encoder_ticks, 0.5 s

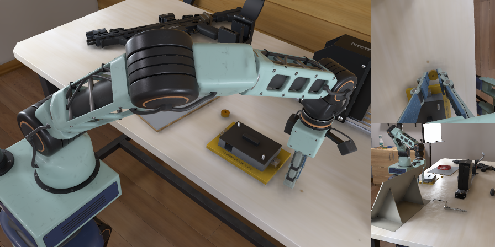R joints 87 46 58 89 -41 68 -117, 381 -410 47, 1 1 -100, -99 -11 -1, 24. Torso joints 382. Base. Camera -205 -543 697, 57 46 -68, 65 -76 4
3034,2576,2708,3058,1583,2824,713,24,382,0,0,2048

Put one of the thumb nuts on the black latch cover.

3093,2502,2831,3138,1612,2868,498,0,382,0,0,2048
